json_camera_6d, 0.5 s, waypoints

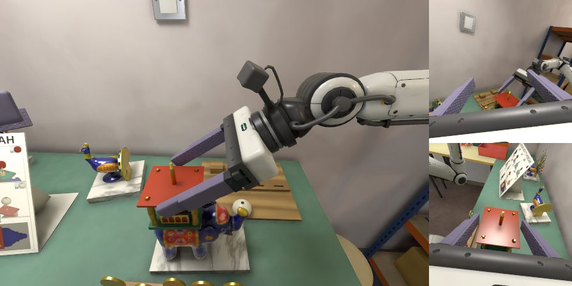R -69 66 316, -82 47 32, 0 -56 83, 102. L -216 -29 192, 71 -34 62, 67 5 -74, 128. Base. Camera 464, 0 -83 -56
{"right": {"position": [-0.069, 0.066, 0.316], "rotation": [-0.572, -0.676, -0.465, -0.004, -0.565, 0.825], "gripper": 0.102}, "left": {"position": [-0.216, -0.029, 0.192], "rotation": [-0.221, -0.940, -0.261, 0.674, 0.046, -0.738], "gripper": 0.128}, "base": [0.000, 0.000, 0.000]}

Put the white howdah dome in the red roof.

{"right": {"position": [-0.058, 0.037, 0.296], "rotation": [-0.571, -0.677, -0.464, -0.004, -0.563, 0.827], "gripper": 0.063}, "left": {"position": [-0.216, -0.029, 0.192], "rotation": [-0.221, -0.940, -0.261, 0.674, 0.046, -0.738], "gripper": 0.128}, "base": [0.000, 0.000, 0.000]}
